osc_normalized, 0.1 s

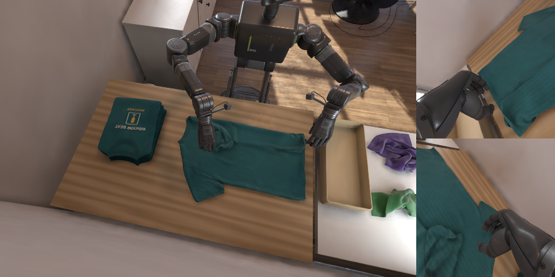R 656 -164 139, -5 -2 -100, 93 35 -6, 31, tips 15 24 124, 21 69 125, 4 70 125, -13 69 122, -28 72 110. L 552 283 172, -3 1 -100, -99 14 3, 36, tips 15 -22 124, 21 -72 126, 4 -72 125, -12 -73 122, -27 -75 109. Base. Camera 1037 -83 1070, -39 -9 -92, -21 98 -1

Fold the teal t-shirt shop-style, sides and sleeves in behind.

[0.021, -0.042, 0.021, 0.005, -0.005, -0.007, 0.36, 0.000, 0.000, 0.000, 0.000, 0.000, 0.000, 0.000, 0.000, 0.000, 0.000, 0.000, 0.000, 0.000, 0.000, 0.000, 0.000, 0.000, 0.000, 0.000, 0.000, 0.000, 0.25, 0.000, 0.000, 0.000, 0.000, 0.000, 0.000, 0.000, 0.000, 0.000, 0.000, 0.000, 0.000, 0.000, 0.000, 0.000, 0.000, 0.000, 0.000]
